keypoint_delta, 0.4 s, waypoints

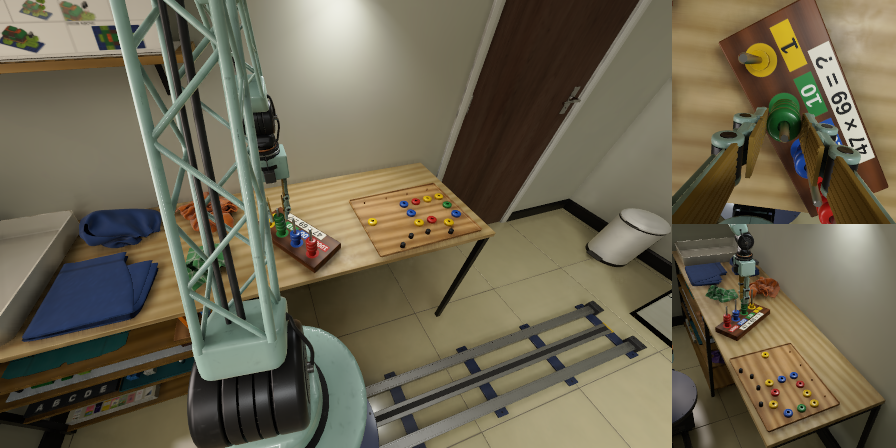R -210 590 668, 0 100 0, 95 0 30, 39. Base. Head -108 44. Camera 727, 0 69 72, 100 0 0

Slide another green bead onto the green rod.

R500506500485499496515499505 B500500500
